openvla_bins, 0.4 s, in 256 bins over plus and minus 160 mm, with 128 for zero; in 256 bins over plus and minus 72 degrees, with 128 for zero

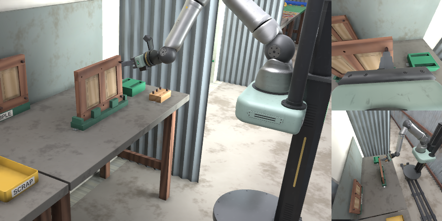R -185 -210 1683, -86 11 50, 44 -32 84, 0. Base. Camera 690, 6 -92 -39

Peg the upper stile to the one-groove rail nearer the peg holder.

125 127 129 128 128 128 1 128 128 128
